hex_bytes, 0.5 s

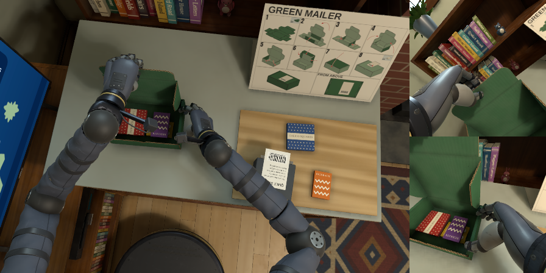R -74 971 274, -57 82 7, 15 2 99, 74, tips 19 5 125, 23 95 126, 4 94 125, -13 96 121, -28 97 106. L -178 784 368, 5 86 50, -21 50 -84, 0, tips 15 -41 124, 20 -56 124, 3 -54 125, -12 -53 122, -28 -55 109. Base. Camera 1214, 0 97 24, 100 0 0

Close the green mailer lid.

7FB8008058008008002767FB7E48067FB80D7FE7FE80C8008008008008008008008048597E9A627B47F0FFF800800800800800800800800800800800800800800800800800800
